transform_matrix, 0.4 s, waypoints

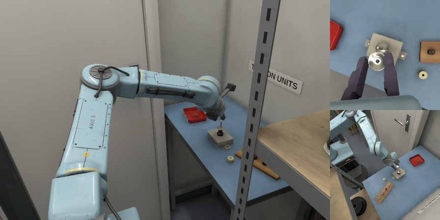R 578 425 130, 55 30 -78, 49 -87 0, 28. Camera 126 -249 609, 28 83 -49, 94 -35 -5
matrix: 0.682 0.486 0.546 0.578 0.378 -0.874 0.305 0.425 0.626 -0.002 -0.780 0.130; gripper: 0.028

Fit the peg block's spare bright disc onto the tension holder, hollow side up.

matrix: 0.683 0.484 0.547 0.592 0.377 -0.875 0.304 0.432 0.626 -0.002 -0.780 0.127; gripper: 0.000
